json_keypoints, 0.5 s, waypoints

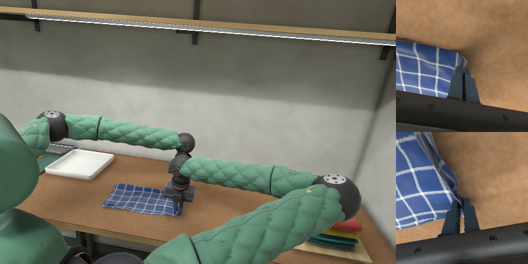R 612 -270 14, 7 5 -100, -5 -100 -5, 8. L 732 -259 44, -7 2 -100, -5 -100 -2, 2. Base. Camera -257 -395 680, 93 7 -35, 11 -99 7
{"right": {"points": [603.1, -275.4, 133.9, 612.5, -255.5, 15.1, 611.1, -283.8, 13.6]}, "left": {"points": [740.1, -261.7, 163.4, 731.6, -270.4, 43.5, 732.7, -248.2, 43.9]}, "base": [0.0, 0.0, 0.000]}

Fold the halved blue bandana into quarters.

{"right": {"points": [603.5, -272.8, 129.8, 612.5, -257.6, 10.7, 611.6, -277.6, 9.7]}, "left": {"points": [740.5, -262.4, 163.0, 731.8, -270.2, 43.1, 732.7, -250.3, 43.4]}}
